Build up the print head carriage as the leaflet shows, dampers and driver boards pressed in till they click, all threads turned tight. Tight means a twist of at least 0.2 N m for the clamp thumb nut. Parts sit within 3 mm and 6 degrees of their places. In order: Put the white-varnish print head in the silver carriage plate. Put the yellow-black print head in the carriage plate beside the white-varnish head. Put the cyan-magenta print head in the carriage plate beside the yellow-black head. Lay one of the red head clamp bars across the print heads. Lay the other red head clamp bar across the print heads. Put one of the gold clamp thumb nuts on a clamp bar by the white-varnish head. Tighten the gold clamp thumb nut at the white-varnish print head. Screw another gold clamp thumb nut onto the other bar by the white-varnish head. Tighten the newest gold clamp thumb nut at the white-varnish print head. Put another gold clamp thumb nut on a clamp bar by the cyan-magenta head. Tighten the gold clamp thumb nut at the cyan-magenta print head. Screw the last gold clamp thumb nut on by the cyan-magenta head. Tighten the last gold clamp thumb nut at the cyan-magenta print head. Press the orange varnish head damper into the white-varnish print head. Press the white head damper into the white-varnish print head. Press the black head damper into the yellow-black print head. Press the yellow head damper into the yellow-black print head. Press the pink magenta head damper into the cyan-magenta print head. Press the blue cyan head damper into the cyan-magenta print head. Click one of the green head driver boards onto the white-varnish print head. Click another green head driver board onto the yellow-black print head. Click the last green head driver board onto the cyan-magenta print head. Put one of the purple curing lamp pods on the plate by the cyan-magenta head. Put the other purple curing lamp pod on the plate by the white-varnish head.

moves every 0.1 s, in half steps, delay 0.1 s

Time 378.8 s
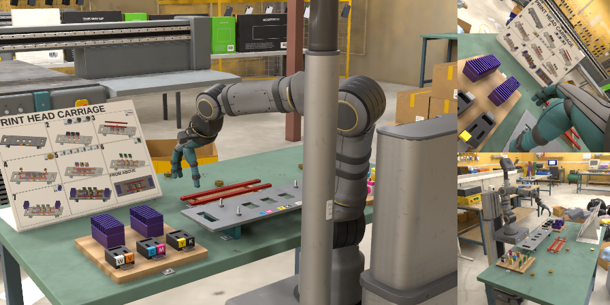C515 R469601569501600501442500582072t513497605i520582605m505582605e550546502

R395564410e446494525
R396564412e439494531
R399560411e430500523
R404562415e420516490
R409566421
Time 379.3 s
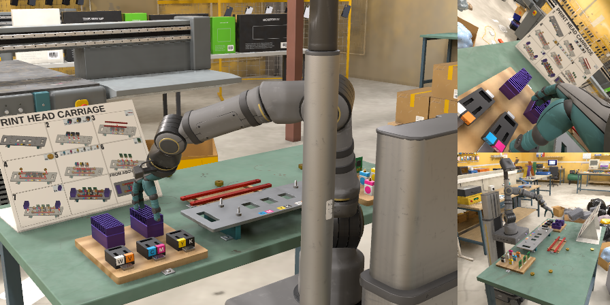C515 R449613551501600501442500582072t513497605i520582605m505582605e539545507

R427570437
R448570456
R471556475
R487538490
hold
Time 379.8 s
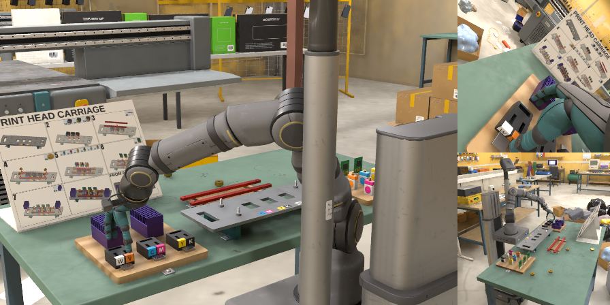C515 R437625540500600500442500582072t513497605i520582605m505582605e525551500

R499508502
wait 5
R502498504
hold
hold
hold
R502510501t500501500i500496500m500498500
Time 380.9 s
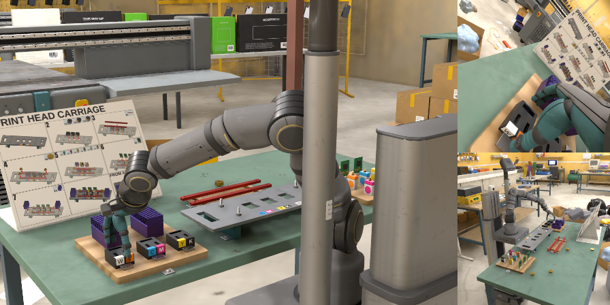C515 R436627540500600500442500582072t513497605i520582605m505582605e524552499

R502520501497500500500t500504500i500493500m500495500
R502526501
R502526501t500504500i500494500m500495500
R502518501t500503500i500494501m500495500
Rt500503500i500494501m500495500
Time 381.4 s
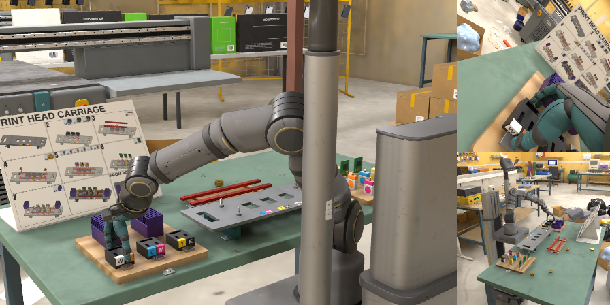C515 R437630540500600499442501582063t513501605i520575605m505577605e523552498

Rt500503500i500495500m500495500
Rt500503500i500501500m500495500
Rt500503500m500495500
Rt500499500i500499500m501500500
Rt500512500i500492500m500494499
Rt501526497i499486498m500487497
Rt502536492i499482497m499482495
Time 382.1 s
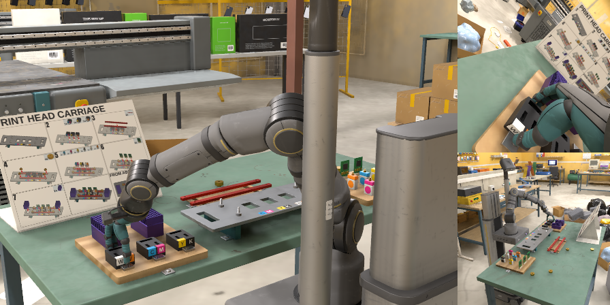C515 R437632540500600499442501582052t513506605i520570606m505570605e522553498

R500496503
R500486503t503536492i498481497m499482496
R500472503
R507452508
R518434516
R542426537
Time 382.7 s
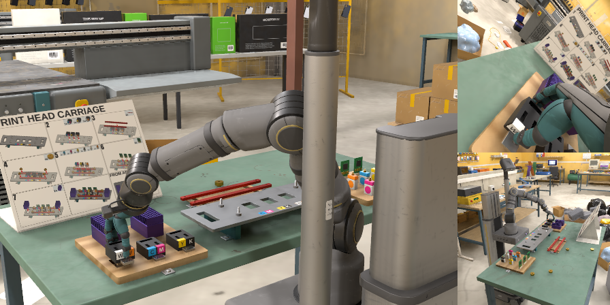C515 R437627540500600499442501582050t513507605i519569605m505569605e524552499

R567428558
R588448576
R602468587
R608484592
R613490596
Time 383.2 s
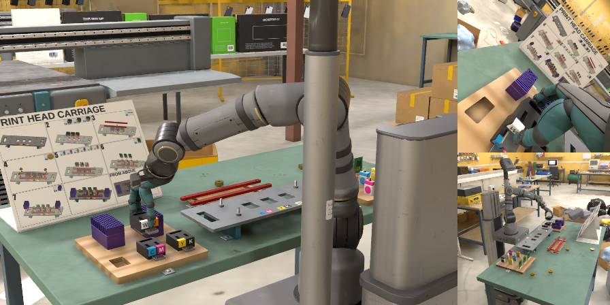C515 R451616553499600499442500581050t513507605i519569605m505569605e537545507

R613490596t501536491
R613490596
R613490596
R613492596
R613492596
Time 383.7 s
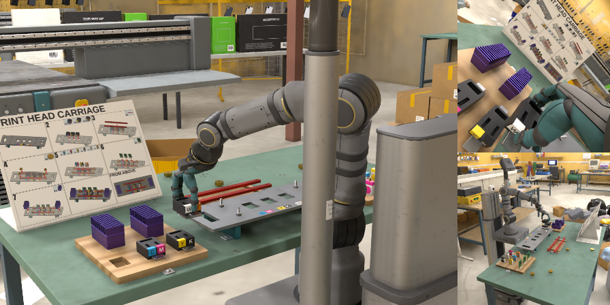C515 R471614569500600499442501581050t513507605i519569605m505569605e549545505

R613492596
R613492596
R613492596
R613492596
R613492596
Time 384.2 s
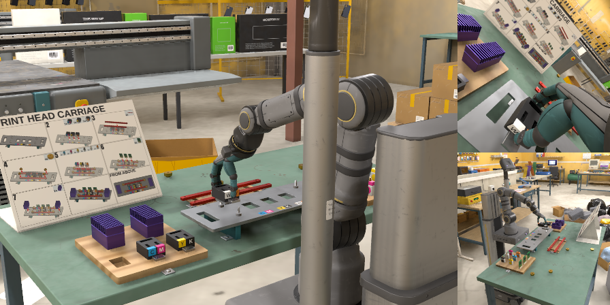C515 R495612590499600499442501581050t512507605i519569605m505569605e554545507

R612492597
R612494597
R612494597
R612498594
R607510591
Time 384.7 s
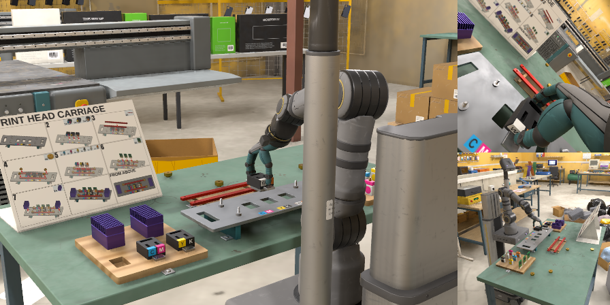C515 R514611606499600498442501581050t512507605i519569605m505569605e554543516

R598522582
R575536564
R552544544
R528540523
R514530511
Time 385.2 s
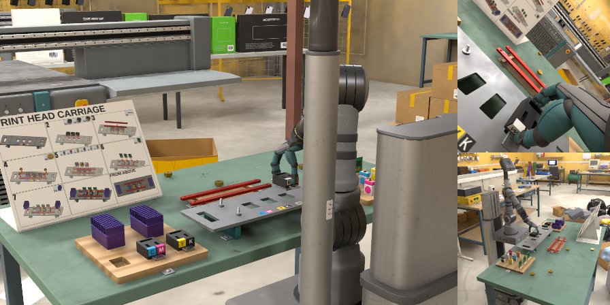C515 R532617622500600499442501581050t512507605i519569605m505569605e549543528

hold
hold
R499502502
hold
hold
hold
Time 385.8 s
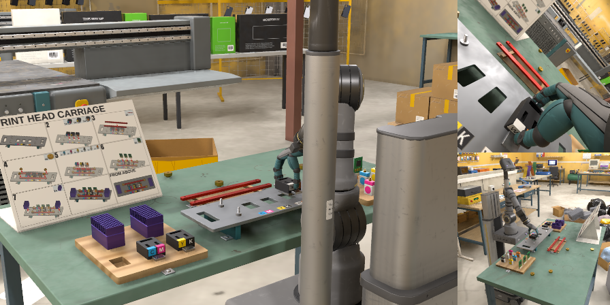C515 R533620622500600499442501582050t512507605i519569605m505569605e548543531

hold
hold
hold
R498500499
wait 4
R499502502502500501500
R498506503503498500500
R496508505
